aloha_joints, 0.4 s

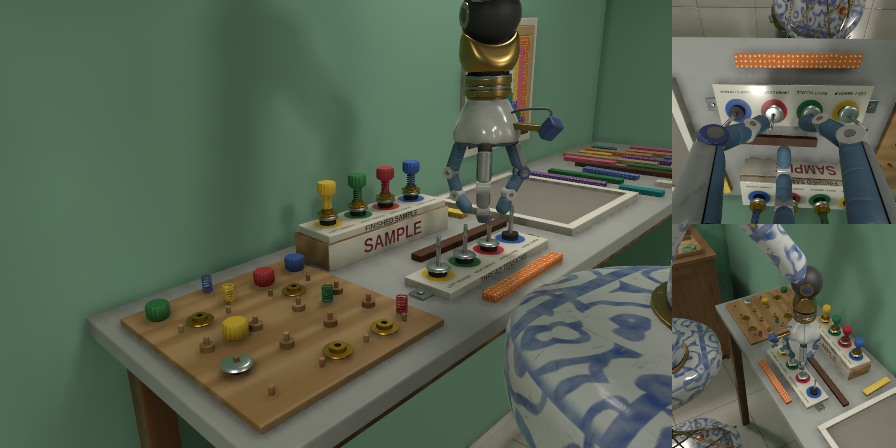R joints 2 24 -15 118 9 39 -94, 441 -105 81, -1 -1 -100, 32 95 -1, 40, tips 0 -28 147, 24 14 147, -24 14 147. Torso joints 529. Base. Camera -80 468 314, 80 -51 -32, -54 -84 -4
[0.033, 0.419, -0.267, 2.066, 0.154, 0.680, -1.641, 0.28, 0.000, -0.028, 0.147, 0.024, 0.014, 0.147, -0.024, 0.014, 0.147, 0.529, 0.000, 0.000, 0.000]

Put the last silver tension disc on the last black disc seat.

[-0.193, 0.341, -0.237, 2.172, 0.113, 0.646, -1.387, 0.28, 0.000, -0.028, 0.147, 0.024, 0.013, 0.147, -0.024, 0.013, 0.146, 0.529, 0.000, 0.000, 0.000]
